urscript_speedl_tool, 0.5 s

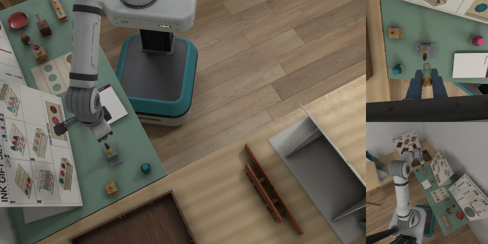R -246 1007 383, 0 100 -1, -59 1 81, 15. Base. Camera 1206, 0 92 38, 100 0 0

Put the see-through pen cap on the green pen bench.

speedl(in_tool([-0.096, 0.077, 0.062, 0.00, 0.00, 1.89]), a=5)
rq_move(255)
set_base([0.000, 0.000, 0.000])
